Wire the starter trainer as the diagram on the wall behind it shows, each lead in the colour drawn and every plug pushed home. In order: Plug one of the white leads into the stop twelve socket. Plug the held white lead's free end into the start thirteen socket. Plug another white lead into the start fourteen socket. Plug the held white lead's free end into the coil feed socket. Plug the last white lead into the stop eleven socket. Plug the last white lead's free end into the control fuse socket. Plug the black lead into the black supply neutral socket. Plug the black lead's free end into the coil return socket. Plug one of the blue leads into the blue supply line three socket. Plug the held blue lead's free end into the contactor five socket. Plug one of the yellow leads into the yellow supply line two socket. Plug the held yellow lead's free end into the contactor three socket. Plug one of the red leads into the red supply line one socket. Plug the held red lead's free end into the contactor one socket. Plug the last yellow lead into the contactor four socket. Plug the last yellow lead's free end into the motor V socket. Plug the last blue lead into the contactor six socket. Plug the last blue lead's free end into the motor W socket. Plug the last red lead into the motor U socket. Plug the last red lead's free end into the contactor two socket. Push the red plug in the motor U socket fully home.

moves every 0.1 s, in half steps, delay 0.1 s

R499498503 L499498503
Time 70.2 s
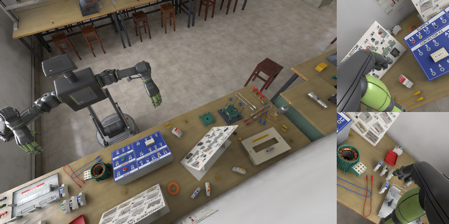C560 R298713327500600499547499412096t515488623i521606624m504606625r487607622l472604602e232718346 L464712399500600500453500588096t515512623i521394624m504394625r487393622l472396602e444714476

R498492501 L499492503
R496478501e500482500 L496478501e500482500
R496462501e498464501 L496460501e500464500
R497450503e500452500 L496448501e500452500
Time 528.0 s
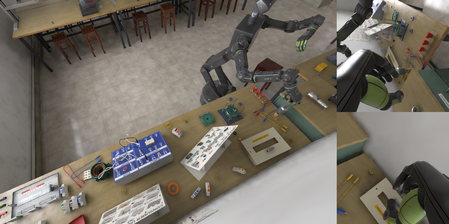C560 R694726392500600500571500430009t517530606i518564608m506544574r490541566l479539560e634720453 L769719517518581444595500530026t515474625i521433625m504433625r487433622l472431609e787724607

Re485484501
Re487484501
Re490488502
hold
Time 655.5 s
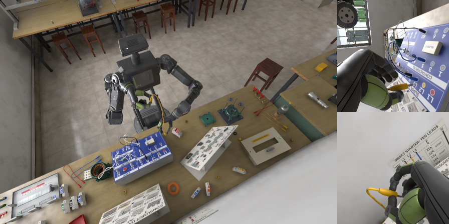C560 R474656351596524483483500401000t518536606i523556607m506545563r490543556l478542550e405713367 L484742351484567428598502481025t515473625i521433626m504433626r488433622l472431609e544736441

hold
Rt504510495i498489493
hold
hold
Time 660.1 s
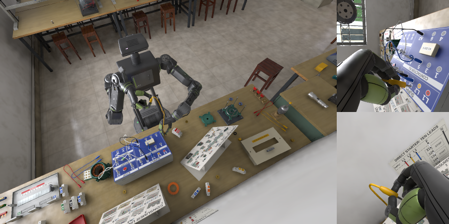C560 R474656351596524483483500401000t517536606i519556607m506545563r490543556l478542550e405713367 L484743349486574434598503482000t513460623i522442627m504448624r487451622l472449609e542733438

Lt503488496i499513496m500502499
hold
R497500503
R475528501499494503500
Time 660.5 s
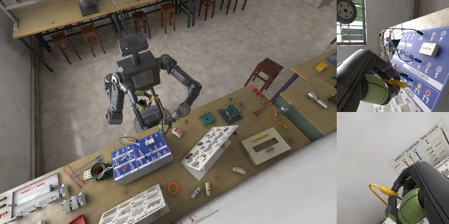C560 R474656352596524483483500401000t517536606i519556607m506545563r490543556l478542550e405713367 L484743349486574434598503482001t513461623i522442627m504447624r487451622l472449609e542733438

R444568498498488505500
R425594494498484507500 L485498493498500501500
R419602494498482507500 L467498480496500501500
R421602496498482507500 L458500473493502503500
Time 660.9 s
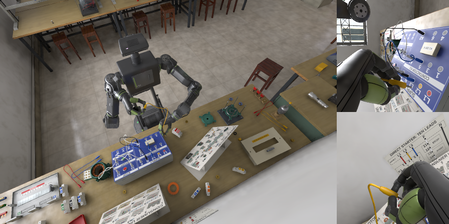C560 R460675351596528493493498400000t517536606i519556607m506545563r490543556l478542550e390732367 L481743347485573433598503482001t513461623i522442627m504447624r487451622l472449609e540733436

R426602496497482510500 L459502471491502504500
R430604496497480510500 L465510470493500503500
R432604496497480510500 L468516472491500504500
R435604497497480510500 L474522471491502504500
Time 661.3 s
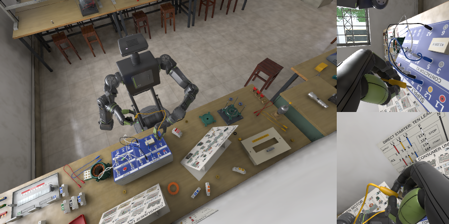C560 R444698350594535506507496400000t517536606i519556607m506545563r490543556l478542550e371754377 L473745340483568429598504481001t513461623i522442627m504447624r487451622l472449609e533735431

R437606496497482510500 L480526471491502504500
R438608496497482510500 L487532471491502505500
R441610497499480509500 L492538473491500505500
R445610495499480509500e470554580 L498538477491500504500e481520496
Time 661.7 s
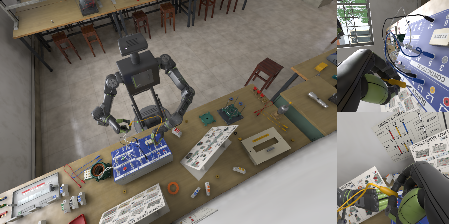C560 R430722349589541518522496403000t517536606i519556607m506545563r490543556l478542550e358769395 L469752333480563425598506479001t513461623i522442627m504447624r487451622l472449609e528740429

R447612495497480508500e481546574 L501540480493500503500
R449614496495480510500e484536566 L504534483494502502500
R451614495495480510500 L506530487
R454614496495480510500 L505520492498500501500
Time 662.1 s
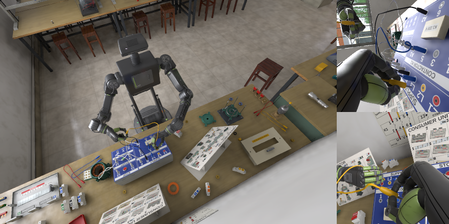C560 R420744348584546529535496406000t517536606i519556607m506545563r490543556l478542550e355776407 L470759329478560423597507478001t513461623i522442627m504447624r487451622l472449609e525743429

R458616497497480510500 L504518494
R471582498499486509500 L504510499
R487534501498494505500 L503504501
R499502503
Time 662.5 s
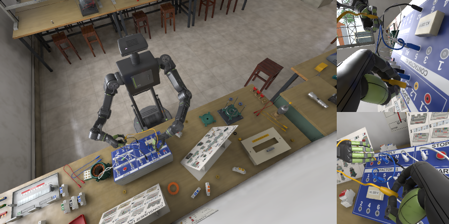C560 R412764348577551538546497411000t517536606i519556607m506545563r490543556l478542550e352779415 L470763327478560423597507478001t513461623i522442627m504447624r487451622l472449609e523745428

hold
hold
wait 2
R503496503
hold
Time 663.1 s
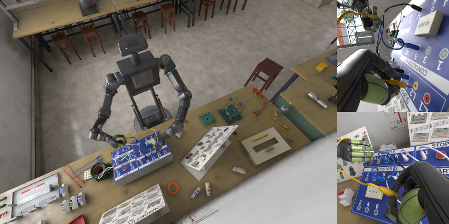C560 R412764348577551538546497411000t517536606i519556607m506545563r490543556l478542550e352779415 L470763327478560423597507478001t513461623i522442627m504447624r487451622l472449609e523745428

hold
R501496502
hold
hold
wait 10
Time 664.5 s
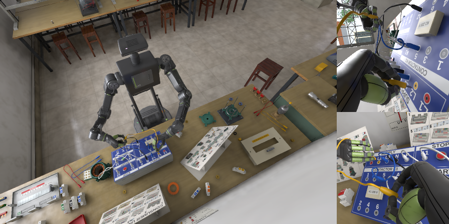C560 R412764348577551538546496411000t517536606i519556607m506545563r490543556l478542550e352779414 L470763328478560423597507478001t513461623i522442627m504447624r487451622l472449609e523745428

hold
L498502501505500502500
L497506499510500503500
L497506499508500503500
L500506500
L503506501
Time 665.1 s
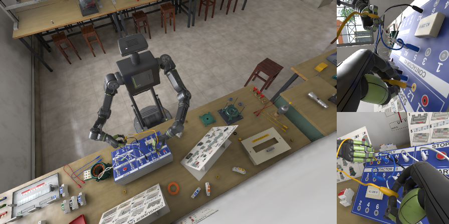C560 R412764348577551538546497411000t517536606i519556607m506545563r490543556l478542550e352779414 L470765327477563426597510478001t513461623i522442627m504447624r487451622l472449609e521744427

L503502501
L503500501
hold
hold
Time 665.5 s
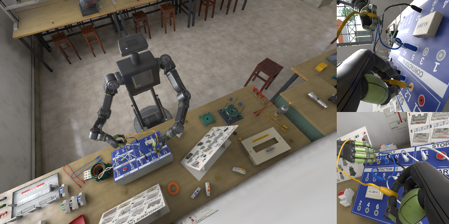C560 R412764348577551538546496411000t517536606i519556607m506545563r490543556l478542550e352779415 L470766327477563426597510478001t513461623i522442627m504447624r487451622l472449609e521745427

hold
hold
L501498504
hold
hold
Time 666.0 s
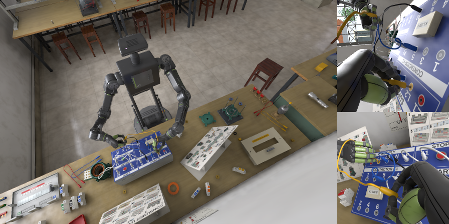C560 R412764348577551538546496411000t517536606i519556607m506545563r490543556l478542550e352779415 L470766327477563426597510478001t513461623i522442627m504447624r487451622l472449609e521745427

L501496504
L503500503
L504508500498500501500
L506516498
L509520495t504486495i498513495m500503499l500501500
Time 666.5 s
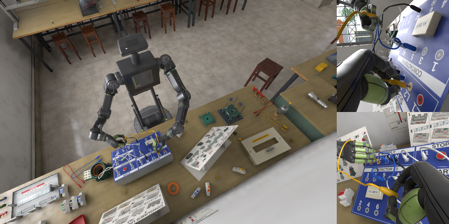C560 R412764348577551538546496411000t517536606i519556607m506545563r490543556l478542550e352779415 L470767327476562425597510478001t513460623i522442627m504447624r487451622l472449609e520746427

L510522492500500500500t504484494i498515494m500504498
L508518493t505483494i498517494m500505498
L509520495t505483493i498518493
L509518495i498517494
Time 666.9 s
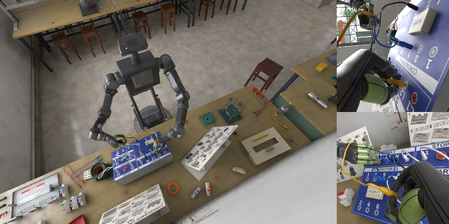C560 R412764348577551538546496411000t517536606i519556607m506545563r490543556l478542550e353779414 L471769325475562425597511477000t512457622i522440627m504447625r487451622l472450609e518746426

L509516495r500501500
L512516491
L510518492
L504518499
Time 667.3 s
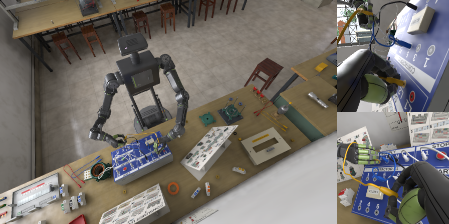C560 R412764348577551538546496411000t517536606i519556607m506545563r490543556l478542550e353779414 L472770325475562425597511477000t511456622i523439628m504447625r487452622l472450609e517746426

L504516500
L506516498
L504508499
L498496505
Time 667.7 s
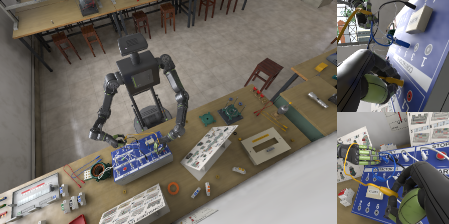C560 R412764348577551538546496411000t517536606i519556607m506545563r490543556l478542550e353779414 L471770325475561425597511477000t511456622i523439627m504447625r487452622l472450609e518746426

L497492508
L497492508
Lt505491497i498515495m501503499
hold
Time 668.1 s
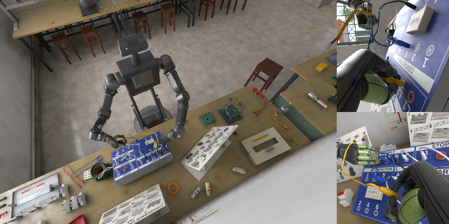C560 R412764347577551538546497411000t517536606i519556607m506545563r490543556l478542550e352779414 L471770325476562426597510478000t512457622i523440627m504448625r487452622l472450609e519746426

Lt505488496i497516494m500504498
Lt505485495i497517494
Lt505490496i498513495m500501498r500497500l499497501
Lt504502500i499501498m500493500r500492500l499490501
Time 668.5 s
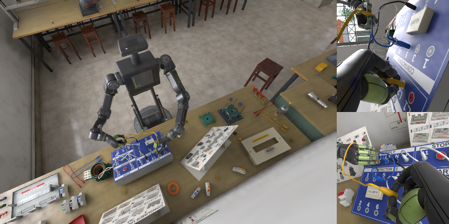C560 R412764348577551538546497411000t517536606i519556607m506545563r490543556l478542550e352779415 L471770325476562426597510478000t511458623i522441627m503448625r487452622l472450609e519746427

Lt504513501i499494498m500486501r500483500l500482501
Lt503515502i500492499m500488501r500487500l500486500
Lt503514501i500492499m500491500r500491500l501493499
Lt501506501i500496500r500495500l501496499
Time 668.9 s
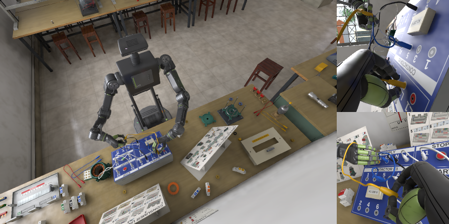C560 R412764348577551538546496411000t517536606i519556607m506545563r490543556l478542550e352779415 L471769326476562425597510478020t515470624i521435626m504435626r487437622l472434610e519746427

Lt500501500i499500500m500499500r500496500
hold
L503486518i500501500
L503470537
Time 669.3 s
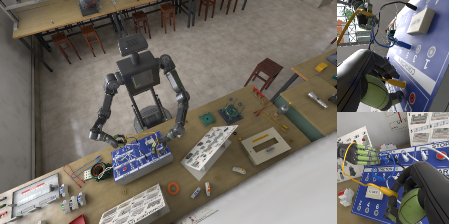C560 R412764348577551538546497411000t517536606i519556607m506545563r490543556l478542550e352779415 L471769326476562425597511478025t515474624i521433625m504433625r487433622l473431609e520747427

L503458552e549498528
R502494506 L499452560
R506464515501502497500 L497450565
R509424529502504495500 L496450568503500501500
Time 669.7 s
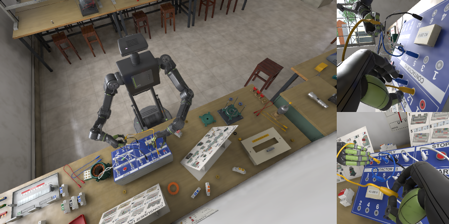C560 R412763348577551538546497411000t517536606i519556607m506545563r490543556l478542550e352779414 L471761336477562425597510478025t515473624i521433625m504433625r487432622l473431609e531746435

R515400535502504493500 L507450570505500502500
R522396535503504492500e501486468 L521454571505498502500
R529400532504504494500e503482458 L533460571505498502500
R537402529503504492500 L537464569508498503500
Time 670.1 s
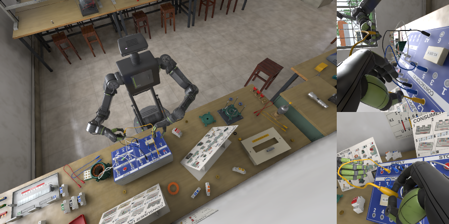C560 R416743354581547536542496410000t517536606i519556607m506545563r490543556l478542550e351775408 L473751351478564426597511480025t515473624i521433625m504433625r487432622l473431609e541744443

R546406525503504492500 L540464571508496503500
R553408521503504492500 L541464570508496503500e545480551
R560412518503504492500 L541464570510496503500
R565414514503506490500e531460435 L541462570509496501500
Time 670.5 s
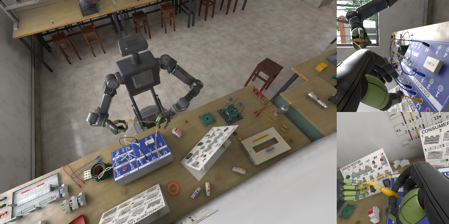C560 R426723359584542534539496408000t517536606i519556607m506545563r490543556l478542550e354767396 L482744366478567429598515484025t515473624i521433625m504433625r487432622l473431609e551741455

R570420510503506490500e542462437 L541464570509496501500
R576428508505506490500e552462440 L541464570508496503500
R582440512506508487500 L541464570508496503500
R587452521505510485500 L541464570508496503500
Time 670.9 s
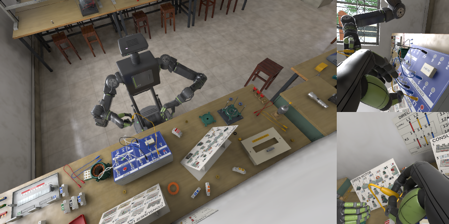C560 R442706360588534531535496406000t517536606i519556607m506545563r490543556l478542550e364759383 L491736381480571433598517488025t515473624i521433625m504433625r487432622l473431609e558736468

R587476533505510485500 L540464571509496501500
R585498545505510485500 L539464569509496501500
R580522553506510487500 L537466563507496502500
R576538559504508488500 L535468557507496502500
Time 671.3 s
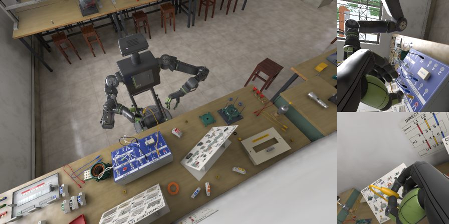C560 R459702366593525526528497404000t517536606i519556607m506545563r490543556l478542550e374760381 L499730394481574436598518492025t515473624i521433625m504433625r487432622l473431609e562732478

R573550556504508488500 L526476539507498502500
R570558550505508490500 L515482518
R572564543503506492500 L506490500503500501500
R574566536503506492500e538554571 L501494487
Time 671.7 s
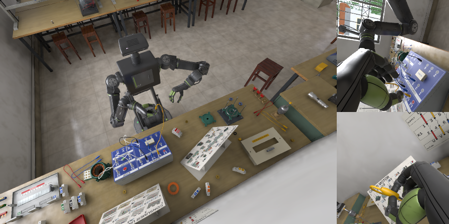C560 R477714379597515521522498402000t517536606i519556607m506545563r490543556l478542550e389775394 L505724403481576438598520495025t515473624i521433625m504433625r487432622l473431609e563729486

R574570526503506492500e511536551 L497498482
R573572517502506493500e498524535 L495498481
R570576510502504493500e498516524 L495498481
R570574505503504492500e503510514 L495498481
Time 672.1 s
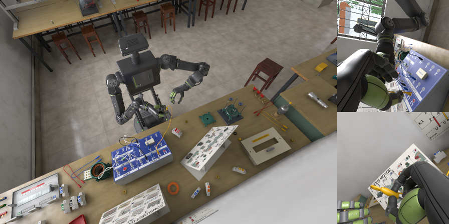C560 R494729384598510518518499402000t517536606i519556607m506545563r490543556l478542550e391781403 L505724399481577439598521495025t515473624i521433625m504433625r487432622l473431609e563729481

R546550504e504502505 L497498486
R516518503e503500501
hold
R496498500
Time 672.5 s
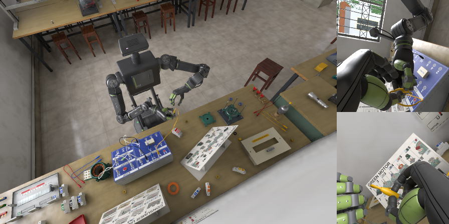C560 R503737384598507516516500401000t517536606i519556607m506545563r490543556l478542550e392782404 L505724396481577439598521495025t515473624i521433625m504433625r487432622l473431609e563730479

hold
hold
R497498499 L497498499
R495498498 L496498500
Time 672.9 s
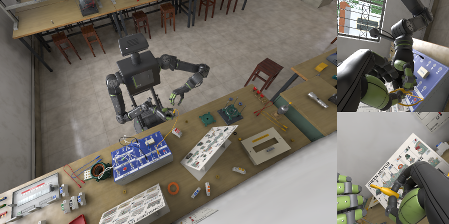C560 R503737384598507516516500401000t517536606i519556607m506545563r490543556l478542550e392782404 L505724396481577439598521495025t515473624i521433625m504433625r487432622l473431609e563730479

L494498500
hold
hold
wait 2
L493510488492498497500
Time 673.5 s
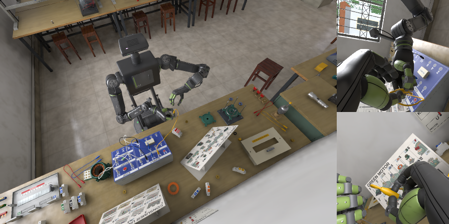C560 R502737384598507516516500401000t517536606i519556607m506545563r490543556l478542550e391782403 L504724396481577439598520495025t515473624i521433625m504433625r487432622l473431609e563730479

L488520475484496491500
R496498500 L486524469483496489500e498506494
L488522468486498490500e496508491
L489518466489498493500
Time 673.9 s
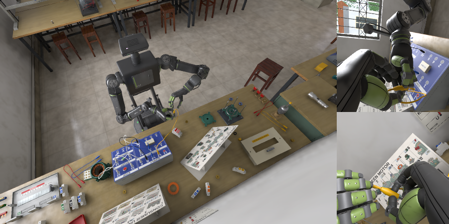C560 R502737384598507516516500401000t517536606i519556607m506545563r490543556l478542550e391782403 L503729390487571431599514495025t515473624i521433625m504433625r487432622l473431609e562732478

L489514466492498497500
L492506479495498498500
hold
hold
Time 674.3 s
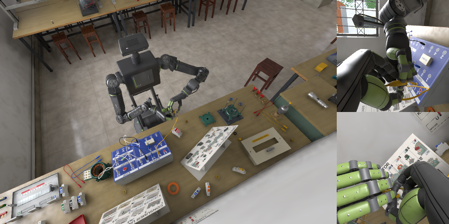C560 R502738384598507516516500401000t517536606i519556607m506545563r490543556l478542550e391782404 L502731384489568428599511496025t515473624i521433625m504433625r487432622l473431609e561733475

hold
L498498501
hold
hold
